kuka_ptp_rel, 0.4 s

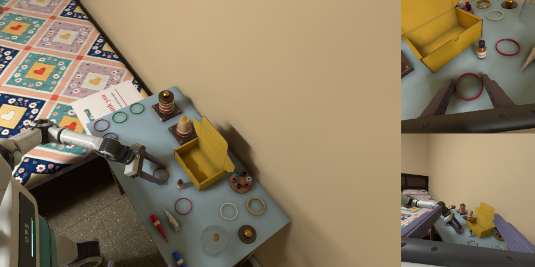R joints 24 26 25 128 -75 88 -20, 394 -165 1126, 36 93 -7, 93 -36 0, 128. L joints 15 51 -27 116 -141 58 20, 532 245 777, 65 -24 -72, -35 -94 0, 71. Torso joints 292. Base. Camera 438 -319 1871, 24 53 -81, 94 -32 7

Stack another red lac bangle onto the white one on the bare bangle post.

L: PTP_REL {A1 5.06, A2 4.06, A3 3.63, A4 1.89, A5 8.34, A6 5.30, A7 -0.98}
L: GRIP(68.2)
